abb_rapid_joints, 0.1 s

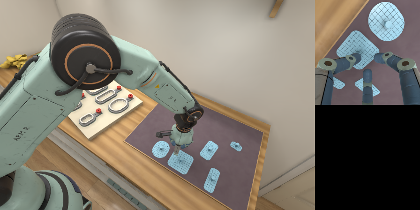R joints 34 41 95 4 41 -50, 442 -299 916, 0 1 -100, 98 22 0, 27, tips 0 -22 147, 19 11 147, -18 11 146. Torso joints 318. Base. Camera 80 -390 1551, 60 34 -72, 53 -85 4
MoveAbsJ [33.8,40.8,95.2,4.3,40.8,-49.7], vmax, fine, tool0;
g_MoveTo 27.4;
Set_thumb [0.0,-21.6,146.9];
Set_index [19.0,10.8,146.6];
Set_middle [-18.5,11.0,146.2];
Set_torso [317.7];
Set_base [0.0,0.0,0.0];

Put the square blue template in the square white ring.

MoveAbsJ [36.3,43.4,93.0,4.0,40.3,-52.8], vmax, fine, tool0;
g_MoveTo 27.6;
Set_index [18.9,11.0,147.1];
Set_middle [-19.0,10.9,147.1];
Set_base [0.1,0.1,0.0];
